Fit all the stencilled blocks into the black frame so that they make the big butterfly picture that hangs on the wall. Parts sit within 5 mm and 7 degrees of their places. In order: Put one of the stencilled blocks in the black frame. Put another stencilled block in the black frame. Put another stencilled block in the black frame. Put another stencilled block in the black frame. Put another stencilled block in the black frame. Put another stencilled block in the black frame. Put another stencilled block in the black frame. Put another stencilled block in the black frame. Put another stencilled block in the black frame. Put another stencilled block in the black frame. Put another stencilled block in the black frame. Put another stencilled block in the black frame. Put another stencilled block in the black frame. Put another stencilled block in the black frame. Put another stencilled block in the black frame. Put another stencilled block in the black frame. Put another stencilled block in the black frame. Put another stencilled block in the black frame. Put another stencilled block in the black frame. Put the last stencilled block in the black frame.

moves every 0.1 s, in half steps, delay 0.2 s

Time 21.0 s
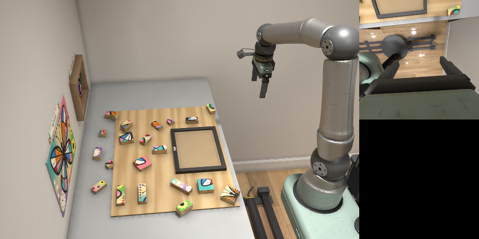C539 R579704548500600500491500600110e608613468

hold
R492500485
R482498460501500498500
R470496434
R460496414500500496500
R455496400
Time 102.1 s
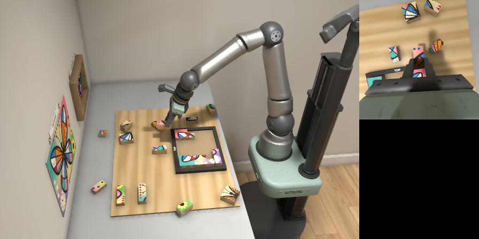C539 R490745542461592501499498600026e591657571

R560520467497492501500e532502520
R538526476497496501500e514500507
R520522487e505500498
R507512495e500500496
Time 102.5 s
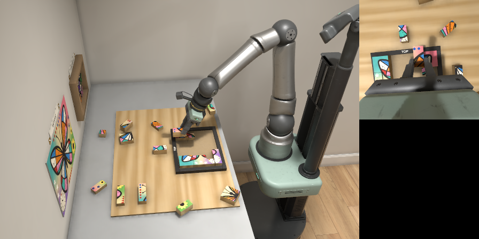C539 R506749533459591497492500600026e602655572

R500506500
hold
hold
hold
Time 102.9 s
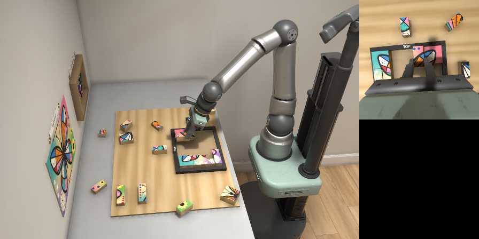C539 R508752532459591497492500600026e602655571

hold
R502500501
R504504502500498500500
R504508502
R502510501
R500510500
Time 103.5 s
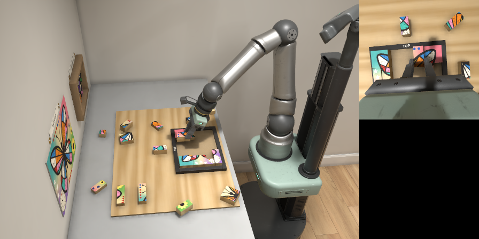C539 R508753532459591496491500600026e602655572

R500510500
R500510500
R500510500
R500510500
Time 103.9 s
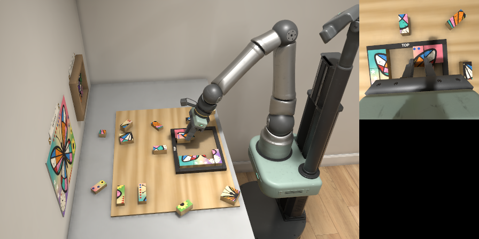C539 R508755532459591496491500600026e602655570

R496510503
R494508504
R495504502
R497502501
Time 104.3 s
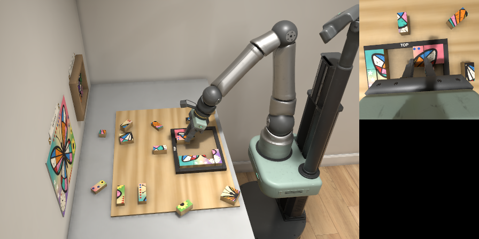C539 R508757533459591496491500600026e600655568

hold
hold
R500500500500500500510
R500500500500500500508
hold
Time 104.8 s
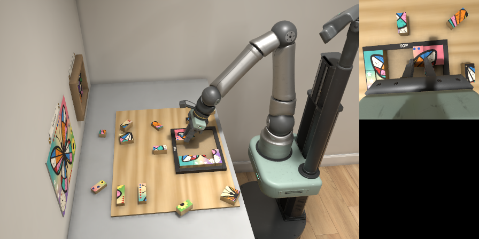C539 R507757533459591496491500600026e600654567

hold
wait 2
R500486500
R496470503500498500534
R484462515500492496500
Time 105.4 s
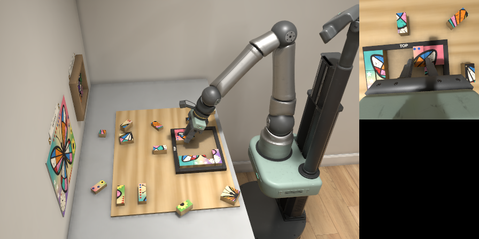C539 R507757533459591496491500600034e600654567

R466464528503484490500
R445474545505472480500e444520542
R433486556506462474500e413536556
R427496563510454469500e390558576
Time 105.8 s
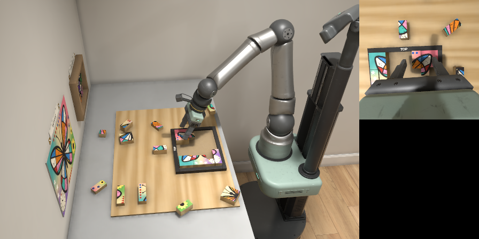C539 R502749537464593494482499598068e595658578

R428504565515452469500e380572569
R427516564516456472500
R432524563516462477500
R451530547511474486500
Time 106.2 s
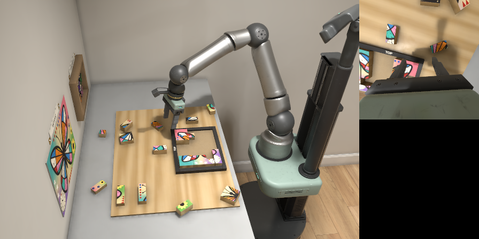C539 R486749551489599494450500586068e570673592

R472532526507486495500
R488522512504494500500
R495512502
R500504500
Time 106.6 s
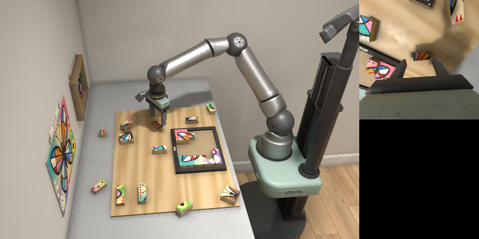C539 R477756560500600500435500576068e559681594

R500502500
hold
hold
hold
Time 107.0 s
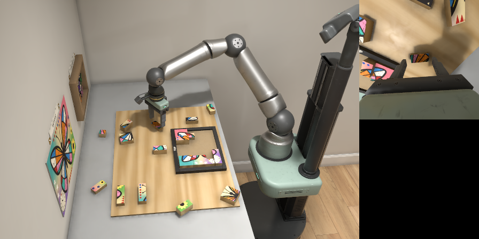C539 R477757560499600500435499576068e559681594

R499512502
R498524504500498500500
R499528502
R498524499e491514509
R498518499
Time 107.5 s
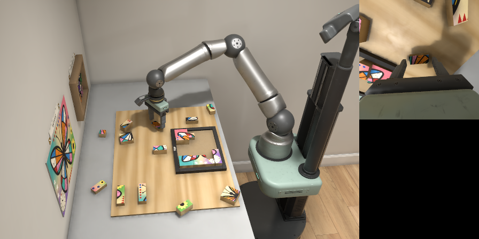C539 R477761560499600500435499576068e558682595

R500510500
hold
hold
R500500500500500500480
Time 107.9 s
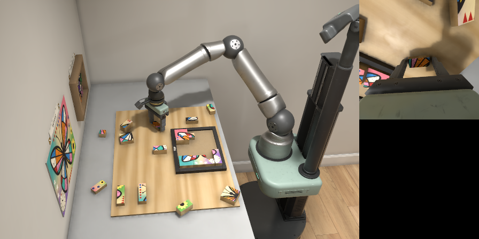C539 R476763560499600500435499576068e557683596

hold
hold
hold
hold
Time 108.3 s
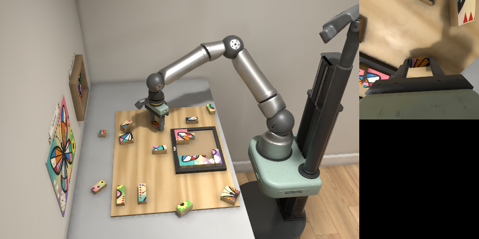C539 R476763560499600500435499576054e557683596

hold
R500492500
R503480499
R509456491500492500500
R518438477500482500500
R538442449501468498500
R557458423501458498500e526474488
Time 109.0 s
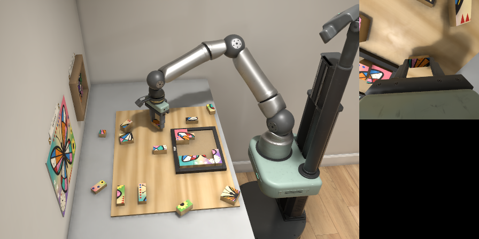C539 R478756558499600500431499573054e560680594

R570478410500448500500e523480493
R572492406498440499500e516486494
R573500404498438499500e506492492
R573502404500440500500e499496488
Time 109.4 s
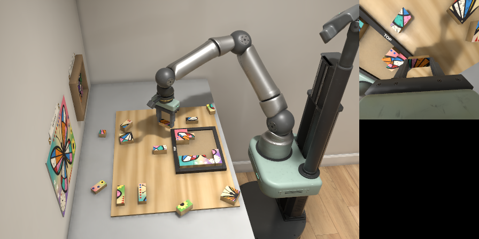C539 R490749542499600500411499545054e565675591

R572504406500446500500e493496483
R568510411499456497500e485496480
R554518430499472497500e483500481
R535524455500484500500
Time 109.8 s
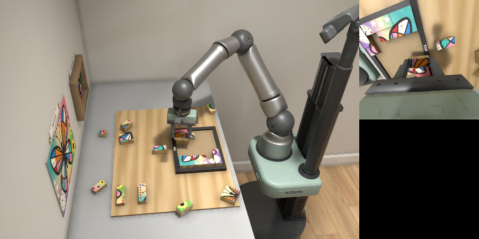C539 R506749521499600500400499503054e564673588

R518520477500492500500
R506514492
hold
R500502500
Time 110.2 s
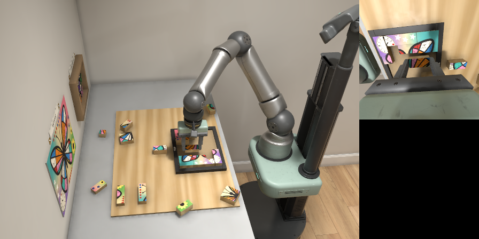C539 R513754512500600500400500491054e561674585

hold
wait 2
R497502501
R498506499
R500508500
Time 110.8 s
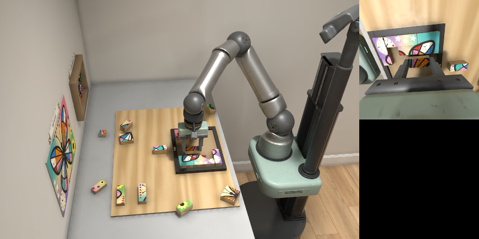C539 R513754512500600500400500492054e561674585

R500510500
R500510500
R501508498
R501506498
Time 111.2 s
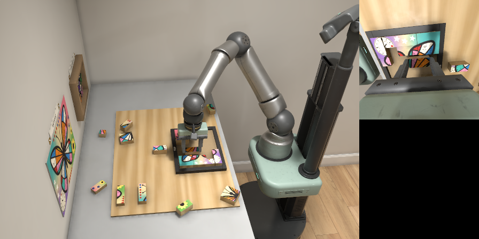C539 R513756512500600500400500492054e561674585

R501506498
R500508500
R500510500
R500512500
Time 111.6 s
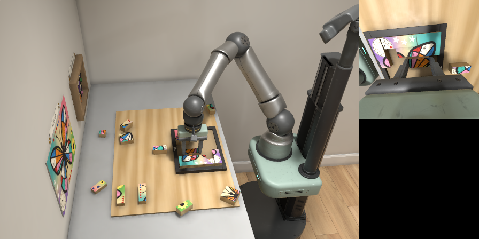C539 R513758512500600500400500492054e560674585

R500512500
R498510499
R501508498
R501506498
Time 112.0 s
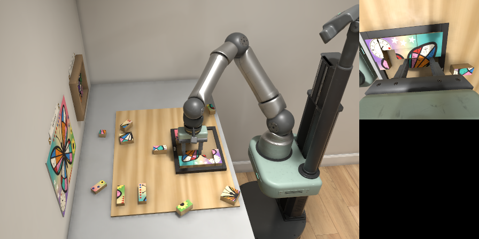C539 R513760512500600500400500492054e559675585

hold
hold
hold
R501496498
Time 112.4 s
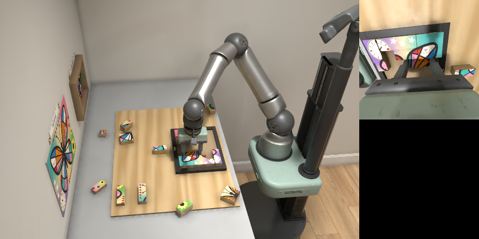C539 R513761512500600500400500492054e559675584

R501490498
R501490498
hold
R499498497497498501500
